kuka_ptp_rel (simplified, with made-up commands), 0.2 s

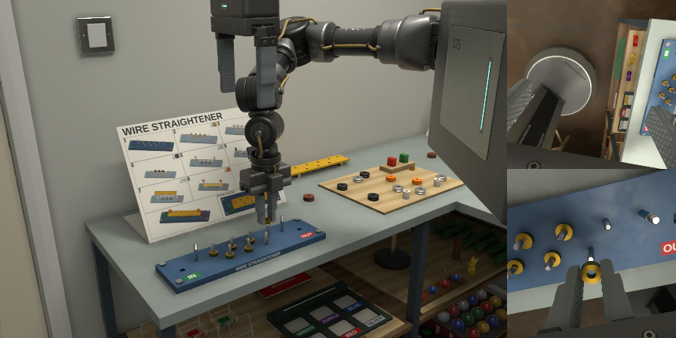R joints 91 36 -113 114 -69 -8 38, 452 -254 86, 0 0 -100, -78 -62 0, 18. L joints 149 10 -127 106 -49 49 -145, 457 107 443, 0 0 -100, 50 -87 0, 110. Torso joints 736. Base. Camera 396 734 554, 8 -94 -33, -100 -7 -3

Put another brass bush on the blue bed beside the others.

R: PTP_REL {A1 -0.41, A2 -0.08, A3 -0.08, A4 -0.30, A5 0.22, A6 -0.33, A7 -0.24}
R: GRIP(9.9)
